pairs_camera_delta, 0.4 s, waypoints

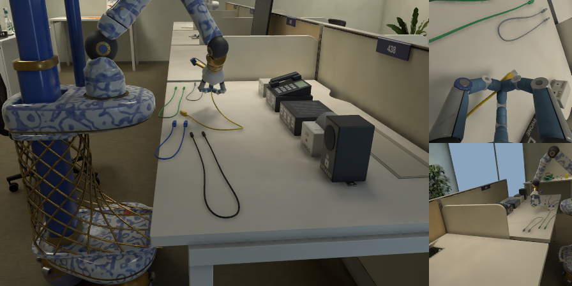R -16 -211 1518, -11 46 88, 87 -39 31, 2, tips 0 -6 132, 7 5 130, -9 8 132. Base. Camera 1195, 0 -93 -37

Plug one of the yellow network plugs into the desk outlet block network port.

position x=+26 y=-18 z=+34 rotation rx=+1.9 ry=+14.3 rz=+9.0 grip=-2 thumb thumb_x=+0 thumb_y=+9 thumb_z=-6 index index_x=-8 index_y=-5 index_z=-6 middle middle_x=+9 middle_y=-8 middle_z=-8 | base forward=+0 left=+0 turn_left=+0.0
